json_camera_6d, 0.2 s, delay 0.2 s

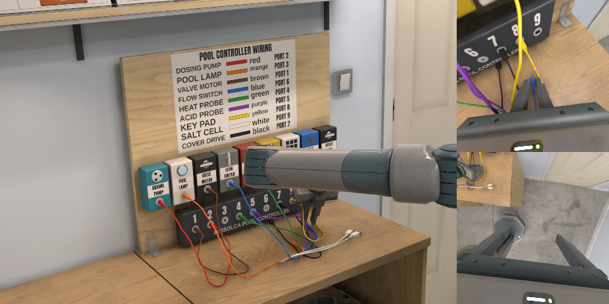R 777 -321 1710, 5 96 28, 85 -19 49, 128. L 251 215 1880, -5 69 72, 98 -11 17, 20. Base. Camera 783, -5 -96 -29
{"right": {"position": [0.777, -0.321, 1.710], "rotation": [-0.524, -0.216, 0.824, 0.850, -0.192, 0.491], "gripper": 0.128}, "left": {"position": [0.251, 0.215, 1.880], "rotation": [-0.197, -0.714, 0.672, 0.979, -0.107, 0.174], "gripper": 0.020}, "base": [0.000, 0.000, 0.000]}

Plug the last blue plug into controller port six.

{"right": {"position": [0.777, -0.321, 1.710], "rotation": [-0.525, -0.216, 0.824, 0.850, -0.194, 0.490], "gripper": 0.128}, "left": {"position": [0.250, 0.223, 1.884], "rotation": [-0.197, -0.715, 0.670, 0.979, -0.104, 0.177], "gripper": 0.020}, "base": [0.000, 0.000, 0.000]}
